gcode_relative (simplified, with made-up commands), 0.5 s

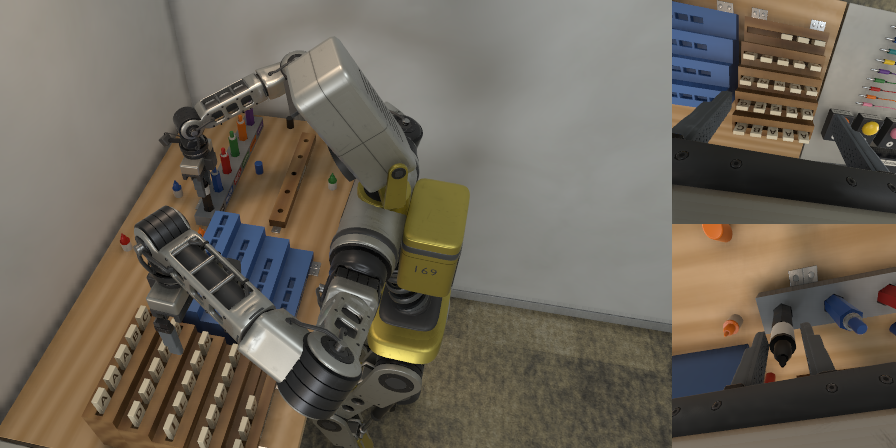R 539 -168 117, 0 0 -100, 11 -99 0, 37. L 290 342 361, 0 0 -100, 0 100 0, 110. Base. Camera -73 776 1159, 17 -65 -74, -97 -26 0

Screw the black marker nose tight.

T1 G91 G1 X0.1 Y0.0 Z0.4 A0.4 B0.3 C61.4 S36.9
